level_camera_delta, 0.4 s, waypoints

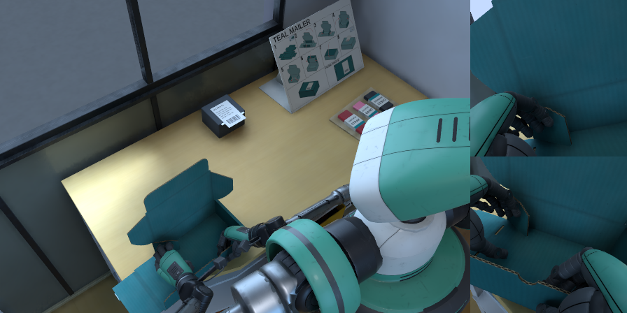R -33 1174 561, -32 89 -31, -66 3 75, 0, tips 16 41 123, 24 53 124, 4 53 124, -12 55 120, -27 52 109. L -165 1163 560, -2 82 57, 76 38 -53, 61, tips 15 -8 124, 21 -84 125, 4 -86 125, -13 -86 122, -28 -88 109. Base. Camera 1205, 0 78 62, 100 0 0

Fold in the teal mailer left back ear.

R502507498499501500500t501526487i496487494m501492497r500498499l500497499 L501484501501498502501t500500500i500498500m500500500r500500500l500500500 B500500500
